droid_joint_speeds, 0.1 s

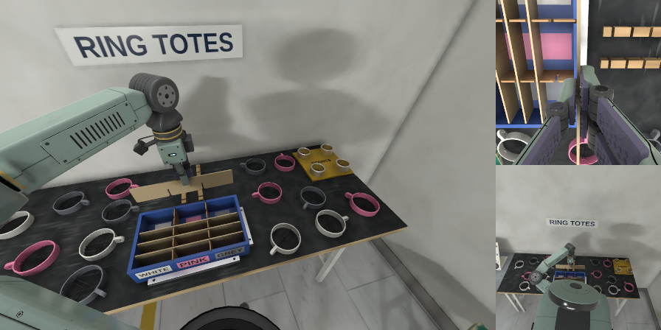R joints -70 111 75 110 65 94 -136, 653 71 174, 2 -3 -100, 100 3 2, 2. Torso joints 610. Base. Head -13 40. Camera 239 -19 549, 75 -17 -64, -22 -97 0

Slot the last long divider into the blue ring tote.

[-0.24, -0.14, -0.04, 0.41, 0.04, -0.11, -0.14, 1.00, -0.002, 0.000, 0.000, 0.00, 0.00, 0.00]
